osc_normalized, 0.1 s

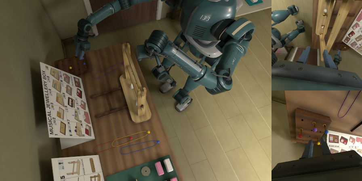R 678 -357 118, 49 10 -86, -23 97 -2, 26. L 471 56 392, -8 -37 -92, 91 -41 8, 45. Base. Camera 796 449 1097, -24 -36 -90, -81 58 -2

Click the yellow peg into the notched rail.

[0.006, -0.007, 0.002, 0.011, -0.010, -0.011, 0.52, 0.000, 0.000, 0.000, 0.000, 0.000, 0.000, 0.19, 0.000, 0.000, 0.000]
